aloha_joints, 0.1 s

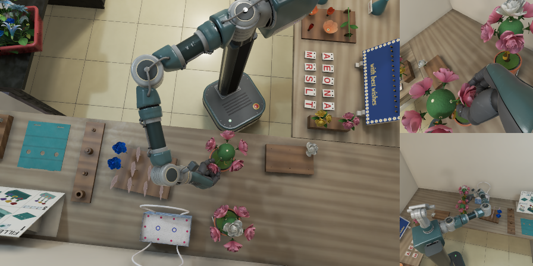R joints 84 91 -100 75 145 -71 -15, 408 -451 270, -29 73 -61, 95 12 -30, 12, tips 15 27 124, 15 64 125, 6 44 66, -10 42 59, -22 40 54. Torso joints 826. Base. Camera 467 -546 1238, -20 11 -97, 49 87 0
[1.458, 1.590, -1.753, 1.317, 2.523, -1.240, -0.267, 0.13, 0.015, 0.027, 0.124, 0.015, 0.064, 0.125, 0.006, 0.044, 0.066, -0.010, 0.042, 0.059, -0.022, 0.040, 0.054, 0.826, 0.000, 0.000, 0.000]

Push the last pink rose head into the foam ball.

[1.462, 1.611, -1.744, 1.363, 2.491, -1.210, -0.242, 0.00, 0.016, 0.030, 0.123, 0.016, 0.060, 0.124, 0.006, 0.044, 0.067, -0.010, 0.042, 0.059, -0.021, 0.041, 0.054, 0.826, 0.000, 0.000, 0.000]
